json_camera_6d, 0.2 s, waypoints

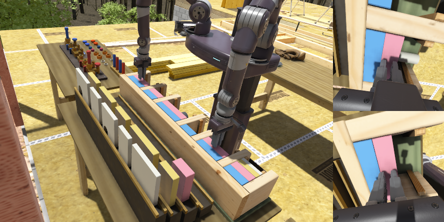R -153 -212 1491, -11 83 55, 84 -22 50, 13. L 212 135 1037, -10 83 55, 83 -24 50, 12. Base. Camera 841, 10 -83 -55
{"right": {"position": [-0.153, -0.212, 1.491], "rotation": [-0.535, -0.517, 0.668, 0.837, -0.219, 0.501], "gripper": 0.013}, "left": {"position": [0.212, 0.135, 1.037], "rotation": [-0.547, -0.504, 0.668, 0.832, -0.237, 0.503], "gripper": 0.012}, "base": [0.000, 0.000, 0.000]}

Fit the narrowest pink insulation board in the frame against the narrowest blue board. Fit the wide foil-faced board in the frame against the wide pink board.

{"right": {"position": [-0.163, -0.214, 1.451], "rotation": [-0.541, -0.513, 0.667, 0.835, -0.232, 0.498], "gripper": 0.046}, "left": {"position": [0.193, 0.128, 1.001], "rotation": [-0.548, -0.506, 0.666, 0.831, -0.237, 0.504], "gripper": 0.064}, "base": [0.000, 0.000, 0.000]}
